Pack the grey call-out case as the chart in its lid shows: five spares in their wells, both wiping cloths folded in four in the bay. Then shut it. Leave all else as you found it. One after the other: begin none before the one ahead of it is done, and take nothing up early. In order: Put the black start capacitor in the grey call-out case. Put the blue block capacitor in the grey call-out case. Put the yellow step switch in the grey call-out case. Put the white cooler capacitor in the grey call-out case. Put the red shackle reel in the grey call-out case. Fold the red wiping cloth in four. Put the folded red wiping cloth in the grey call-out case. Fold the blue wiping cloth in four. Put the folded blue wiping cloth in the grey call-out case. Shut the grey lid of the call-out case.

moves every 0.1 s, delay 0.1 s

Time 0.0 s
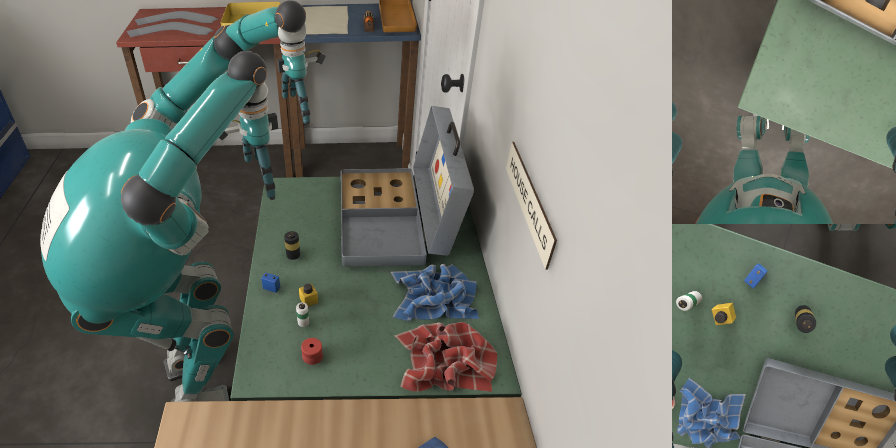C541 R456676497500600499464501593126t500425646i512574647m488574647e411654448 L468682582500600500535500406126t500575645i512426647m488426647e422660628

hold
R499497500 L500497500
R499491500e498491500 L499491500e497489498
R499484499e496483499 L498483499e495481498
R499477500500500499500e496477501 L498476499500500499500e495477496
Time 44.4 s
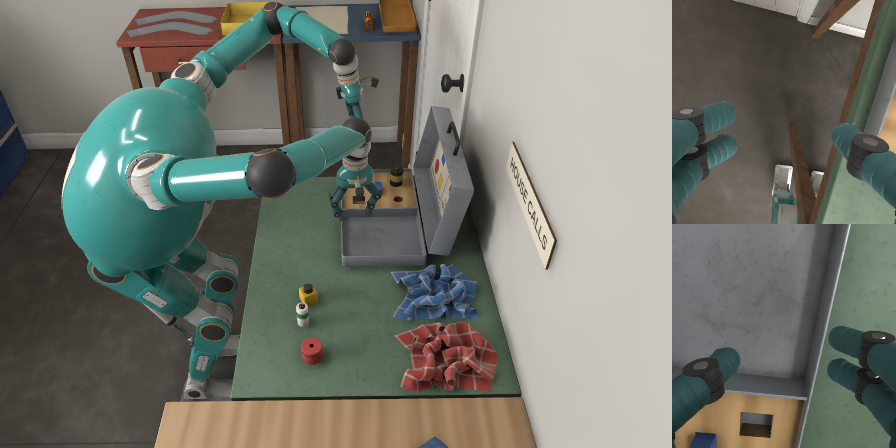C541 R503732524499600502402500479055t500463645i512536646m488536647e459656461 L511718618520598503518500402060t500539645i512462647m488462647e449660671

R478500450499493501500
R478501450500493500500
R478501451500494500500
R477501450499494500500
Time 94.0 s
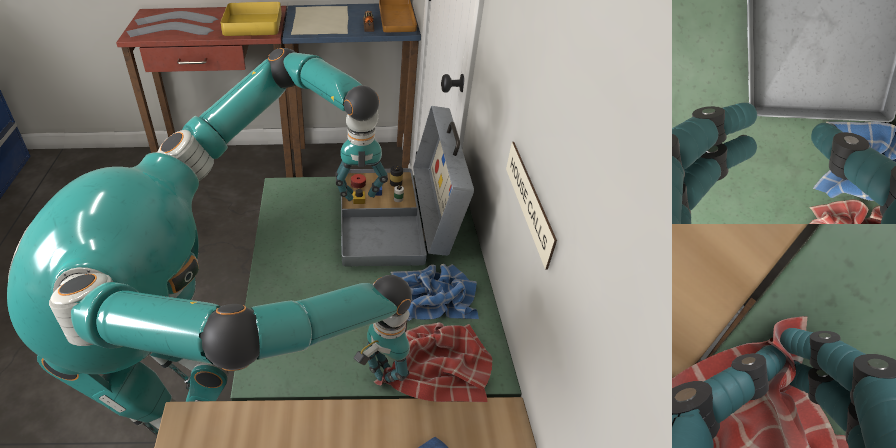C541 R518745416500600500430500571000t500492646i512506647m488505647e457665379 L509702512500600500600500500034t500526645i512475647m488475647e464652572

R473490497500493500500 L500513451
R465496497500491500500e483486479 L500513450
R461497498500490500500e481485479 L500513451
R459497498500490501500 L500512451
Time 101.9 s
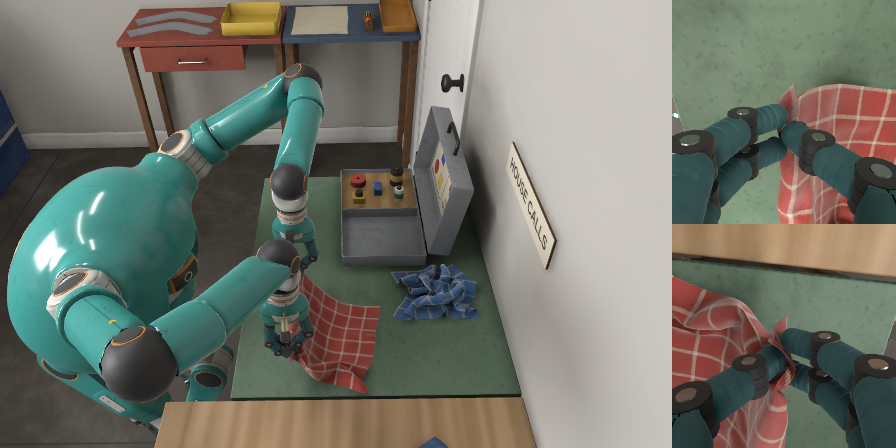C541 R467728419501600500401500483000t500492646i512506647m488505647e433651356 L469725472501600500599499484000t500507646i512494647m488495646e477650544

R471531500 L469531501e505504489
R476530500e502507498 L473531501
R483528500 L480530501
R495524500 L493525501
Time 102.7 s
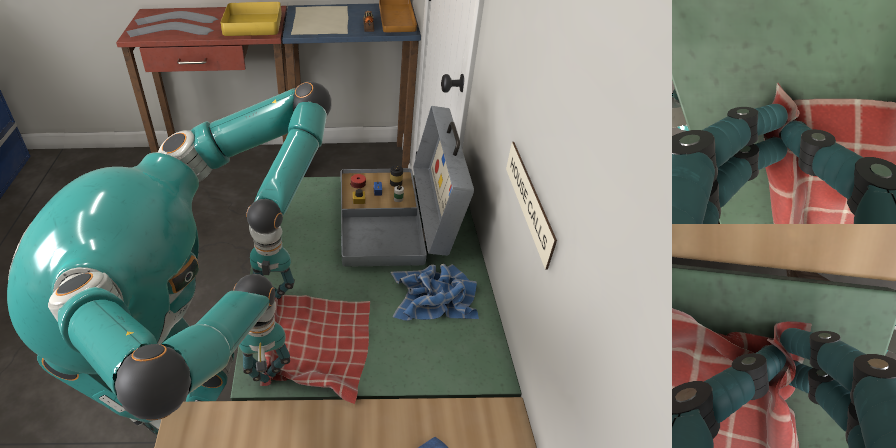C541 R458746420500600500401500483000t500493646i512506647m488505647e436657355 L458744472501600500599500484000t500507646i512494647m488495646e481657537

hold
Rt500509496i500493497m500494497 Lt500491496i500507497m500504498
Rt500501498i500501499m500502499 Lt500500498i500500499m500497500
Rt500488500i500512500m500514500 Lt500512500i500488500m500486501
Rt500482500i500518500m500519500 Lt500518500i500482500m500481501
Rt500483500i500517500m500517500 Lt500517501i500483500
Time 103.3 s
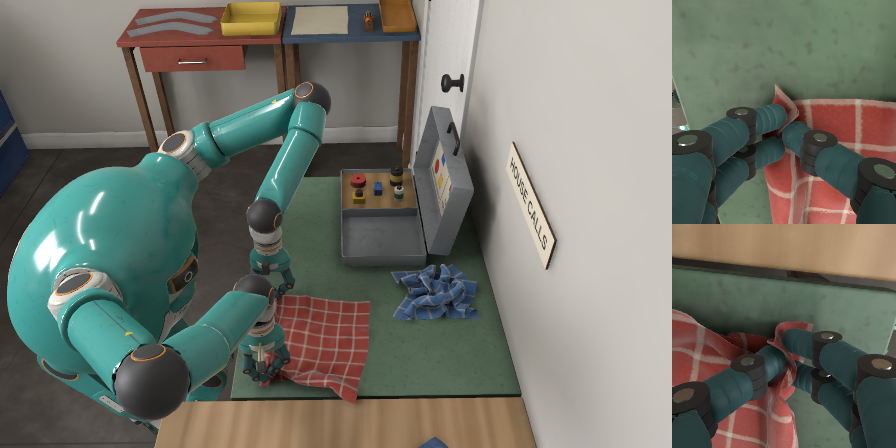C541 R458746420500600500401500483007t500487645i512511647m488511646e436657355 L458744472501600500599500484007t500513645i512489647m488488646e481657537

Rt500490500m500510500 Lt500510500
Rt500496500
hold
R500499500
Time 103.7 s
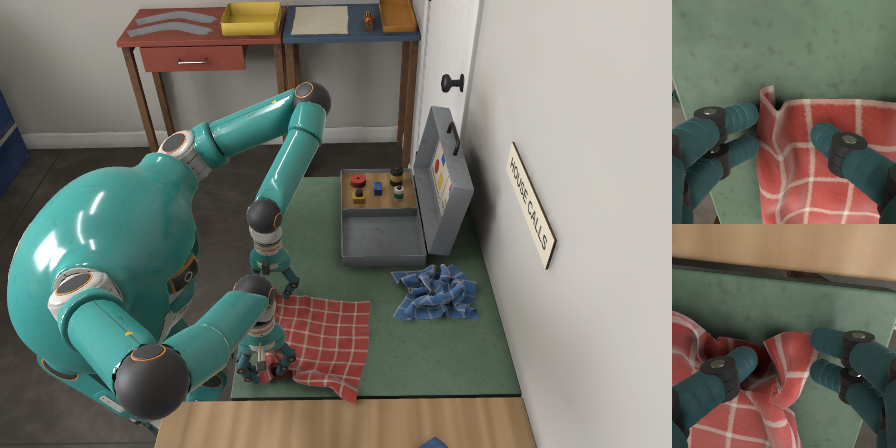C541 R458746420500600500401500483034t500474645i512525646m488524646e436657355 L458744472501600500599500484033t500526646i512475647m488476647e481657537

L500499500
hold
hold
R500497500 L500497500
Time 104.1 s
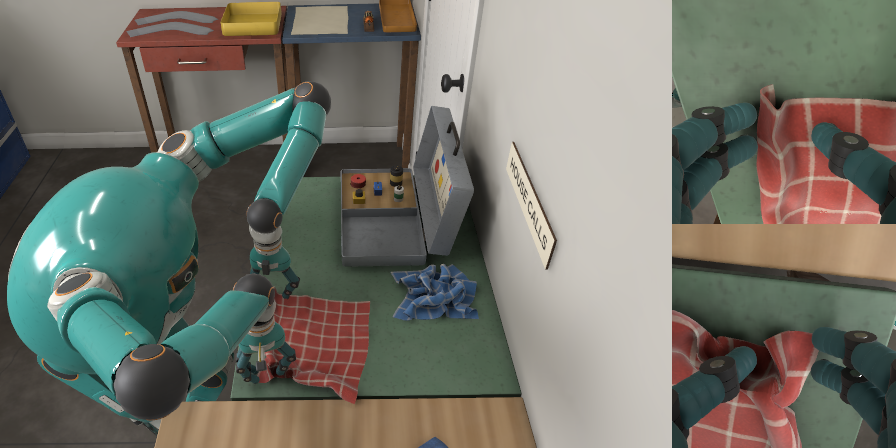C541 R458746420500600500401500483034t500474646i512525646m488525646e436657355 L458744472501600500599500484034t500526646i512475647m488475647e481657537

R500489500 L500489500
R502480500 L503481501
R509473499500502500500 L511474502500498500500
R519469496500505500500e492487501 L520470504500496500500
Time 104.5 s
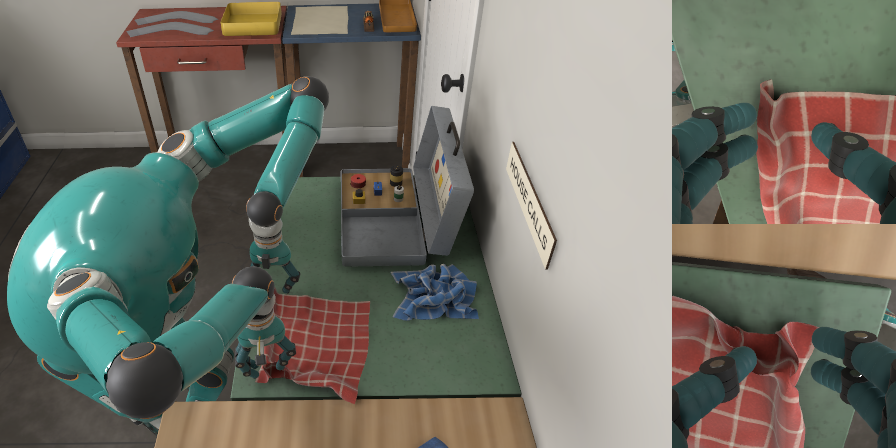C541 R458740419500600500401500484034t500474646i512525646m488525646e434655354 L459738473501600500599499484034t500526646i512475647m488475647e480654539

R529465494500507500500e494487503 L530466507500494500500
R535463493500509500500e498489505 L536463508500492501500
R537462493500509501500e502490508 L539463509500492501500
R533466493500508500500 L534467508500493500500
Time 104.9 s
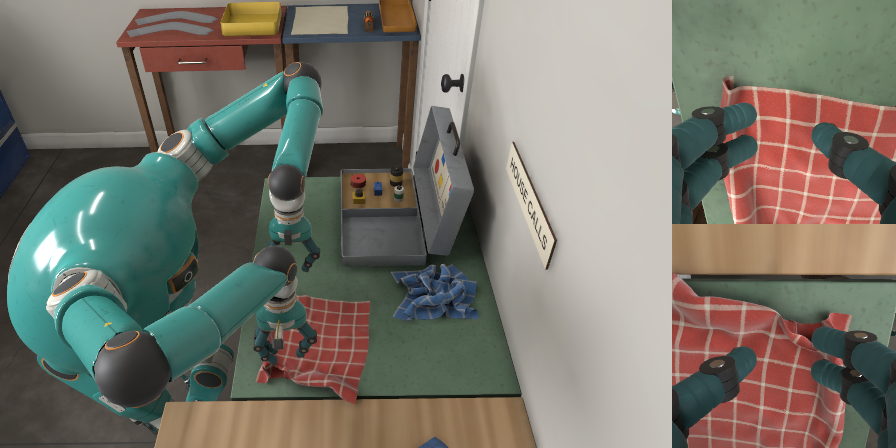C541 R472724416500600500400500495034t500474646i512525646m488525646e431650355 L472722476499600500600501494034t500526646i512475647m488475647e475650548

R518481496 L518482504
hold
L501500499
hold
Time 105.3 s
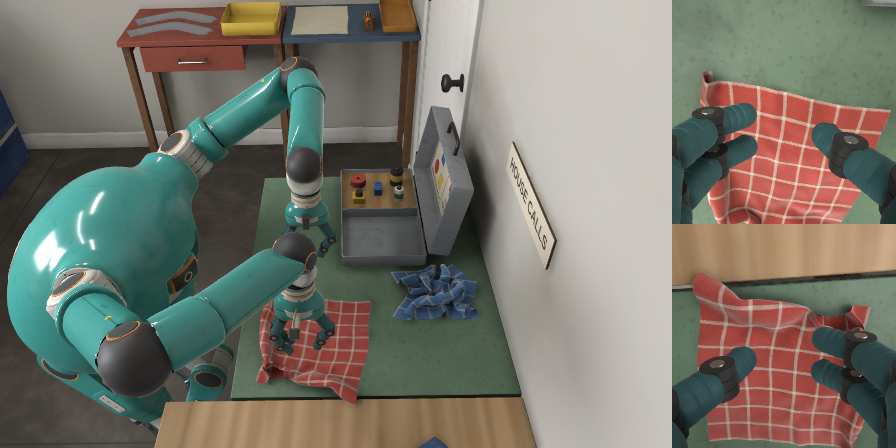C541 R478717415500600500400500500034t500474646i512525646m488525646e432648357 L479715477499600500600501498034t500526646i512475647m488475647e473648551

hold
R502517511500503500500 L499517493500502500500
R504533522500505500500 L499534485500504500500
R505539526500506500500 L500541482500505500500e513512477
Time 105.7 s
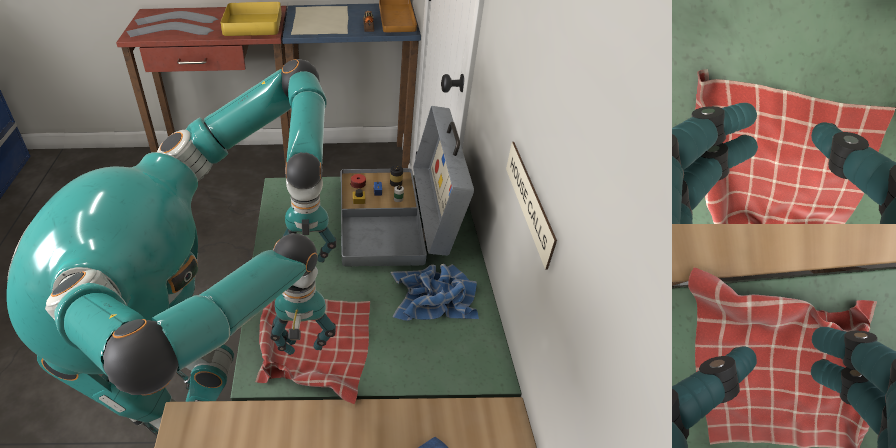C541 R479725420500600500400500504034t500474646i512525646m488525646e437649360 L479723474499600500600501495034t500526646i512475647m488475647e476651547

R505538526500506500500 L501539482500505499500e512513477
R504537525500506500500 L499536483500505499500e512516479
R504536522500505500500 L499534486500504500500
R503530514 L500528492499503500500
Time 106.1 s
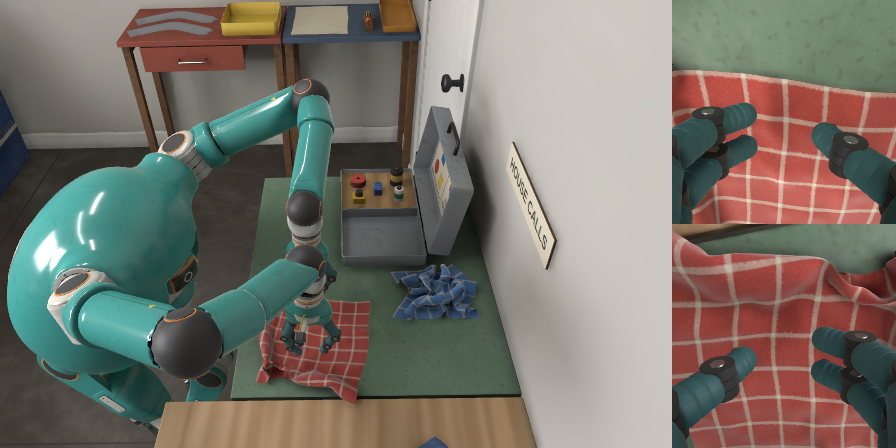C541 R481739429499600500401499512034t500474646i512525646m488525646e445653367 L479737467500600501599500489034t500526646i512475647m488475647e480656540

R501524505 L500521497
R500517501e504505503 L500515500
R500512500 L500511500
R500506500 L500506501
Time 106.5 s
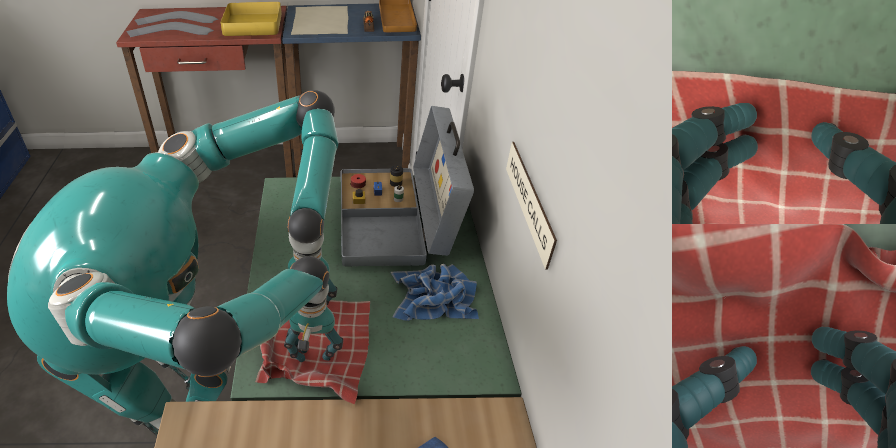C541 R481748432499600500401499513034t500474645i512525646m488525646e450658372 L479746466500600500599500487034t500526646i512475647m488475647e483662536

hold
R499505500500500500500m500500501 L500503500m500499500
hold
Ri500500501
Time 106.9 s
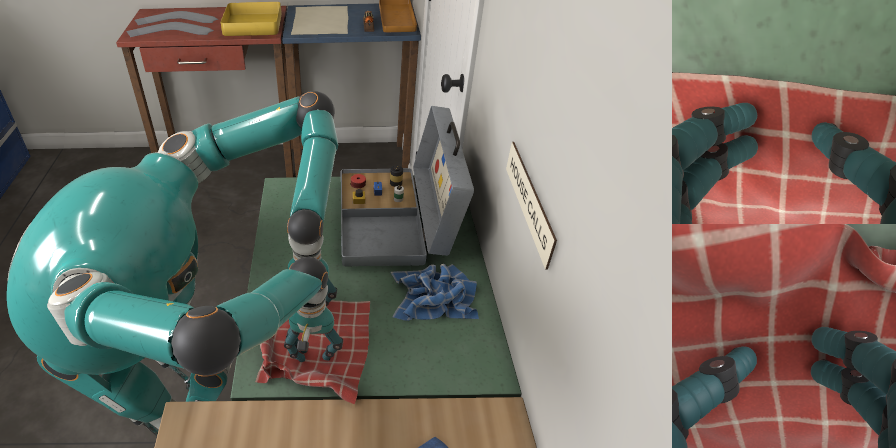C541 R481748432500600500401500513034t500474645i512525646m488524646e450658372 L479746466500600500599500487034t500526645i512475646m488476647e483662536

R500505501i500500501 L500502502t500499500
R502505507500499500500m500501501 L499502508501498500500
R503505515500497500500 L499502514501496500500
R503505519500496500500m500502502 L499502518500496500500
R503505519500496500500 L499502519500496501500m500498500
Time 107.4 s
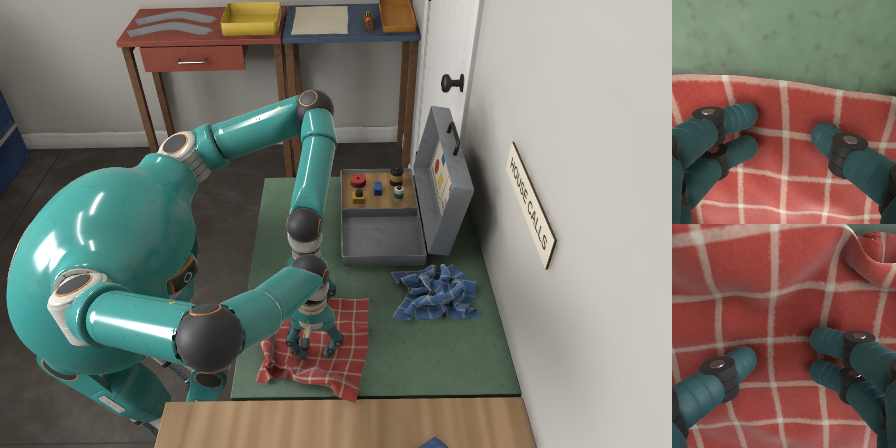C541 R482748435500600500401500511033t500474645i512524646m488524646e452658374 L479746468501600500599499490033t500526645i512475646m488476646e482662539

R503505519500496500500 L499502519500496501500i500499501e495496516
R504505518500496500500m500503502 L499502519501496500500e495496516
R504505519500496500500i500502501m500504502 L498502519501496500500t500501500e495498517
R503505518500496500500 L499502518500496500500m500500501
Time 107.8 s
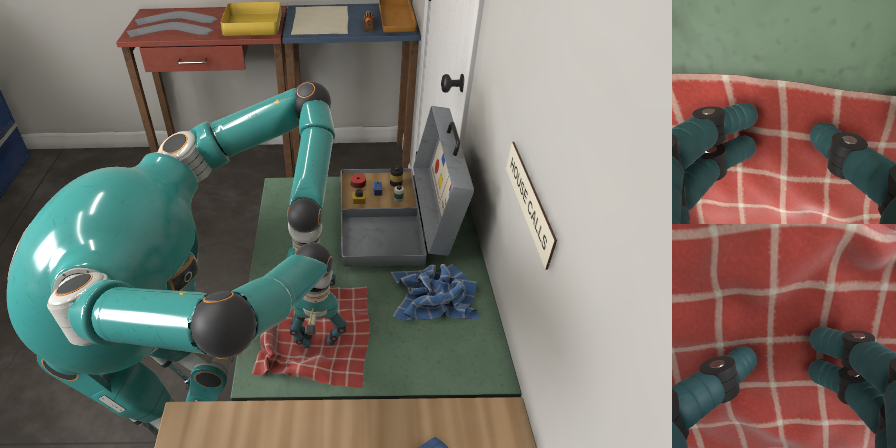C541 R483748442500600500400500505033t500474645i512524646m488523646e456659380 L478746476501600500600499496033t500525645i512476646m488474646e481661546

R502505512m500505502 L500502512500497500500
Li500498501m500501500
hold
Li500497501
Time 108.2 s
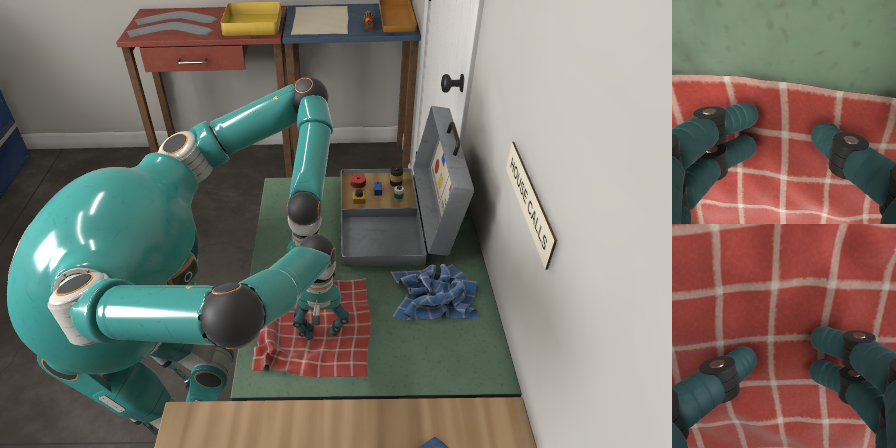C541 R485748447499600500400499501033t500474645i512525647m488524647e458659384 L478746480501600500600499500034t500526645i512476647m488475647e479661550

Rm500505502
Ri500502501 L500502502
Rt500500501
hold
R499505500m500506501 L500501501
R499504500
R499503500t500499500i500501500 L500499501i500496500
R499496500 L500493501
R498488499 L500485501i500498500
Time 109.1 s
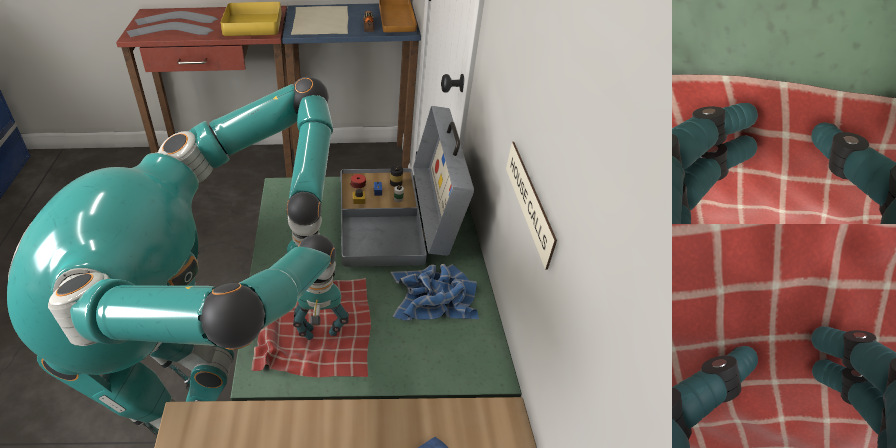C541 R485748447500600500400500502034t500474646i512525647m488526647e457659384 L478746481500600500600500500034t500526645i512475647m488475647e479660550

R498479495m500499500 L501478500i500501500
R497475488i500499499m500497499 L501474501i500502500
R495471478m500496499 L502465503i500502500
R493468469i500499500e477482472 L503457504e487480509
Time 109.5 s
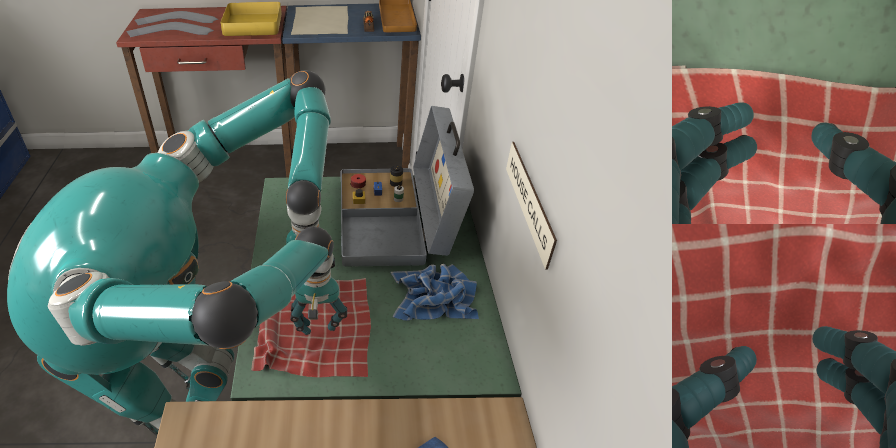C541 R484740445500600500400500502036t500474646i512526647m488528647e454655381 L478737481501600500600499500035t500526645i512473647m488475647e477657553

R492466465 L503453504i500501500
R492468465 L502456504
R492468464 L501473503
R493470467 L501491501
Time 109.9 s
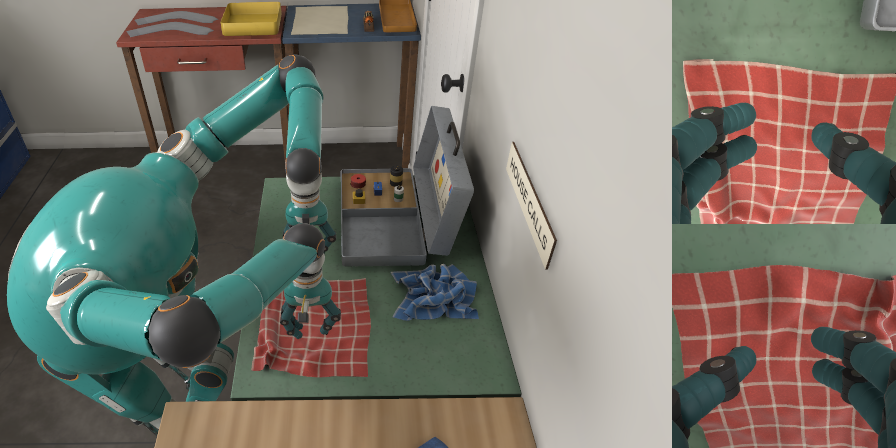C541 R481726430500600500400500502035t500474646i512525647m488526647e443649368 L479718483501600500600499500034t500526645i512475647m488475647e471649557

R496482480
R499494494500500501500
hold
hold
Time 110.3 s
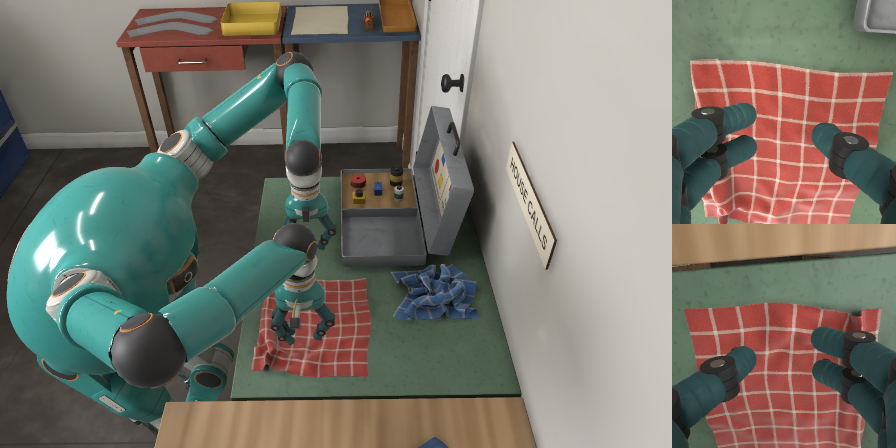C541 R479718421500600500400500502035t500474646i512525647m488526647e436647361 L479715483500600500600500500034t500526645i512475647m488475647e471648557

hold
hold
R497522505 L497522498500501500500
R494543511e513510506 L494543496
